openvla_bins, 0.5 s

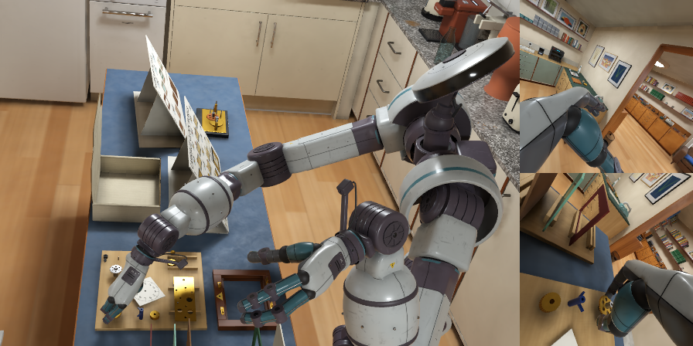R -393 372 1727, -46 65 61, -37 49 -79, 20, tips 21 30 153, 22 87 155, 9 54 84. L -12 185 1095, -95 22 20, 7 -48 87, 119, tips 21 14 152, 30 -130 154, 6 -130 154. Base. Camera 1396, 15 -80 -58

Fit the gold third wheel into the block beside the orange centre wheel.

131 112 116 128 128 128 11 128 128 128 128 128 128 128 129 125 128 128 128 128 128 128 255 128 128 128 128 128 128 128 128 128 128 128 128
